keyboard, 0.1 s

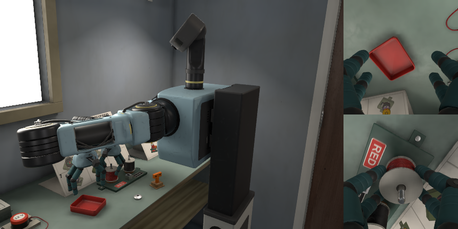R -258 557 1145, 0 100 0, -100 0 8, 38, tips 19 -27 130, 19 27 130, -19 29 131, -19 -28 130. L -292 495 897, 0 100 0, -75 0 -67, 86, tips 18 50 131, 19 -52 131, -19 -53 131, -19 53 131. Base. Camera 622, 1 24 97, 100 -3 0

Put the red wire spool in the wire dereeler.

R> r1 z20 thumb 0 -4 0 index 0 5 0 middle 0 2 0 ring 0 -3 0 L> d8 f3 w6 e2 x21 thumb 0 -4 -6 index 0 3 -5 middle 0 3 -4 ring 0 -2 -4
